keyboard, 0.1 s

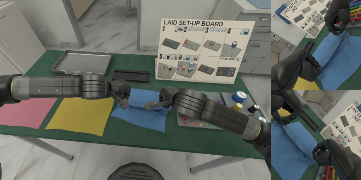R 125 472 285, 4 100 3, -8 -3 100, 0, tips 17 48 121, 25 59 125, 5 47 122, -10 42 60, -21 40 54. L -51 474 322, 1 100 5, -58 5 -81, 0, tips 17 -30 123, 22 -43 123, 6 -41 122, -10 -43 56, -22 -42 51. Base. Head 6 49. Camera 516, 0 78 62, 100 0 0

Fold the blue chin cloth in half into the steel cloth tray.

R> d2 w4 z24 thumb 0 -7 0 index 0 4 0 middle 0 5 0 ring 0 0 1
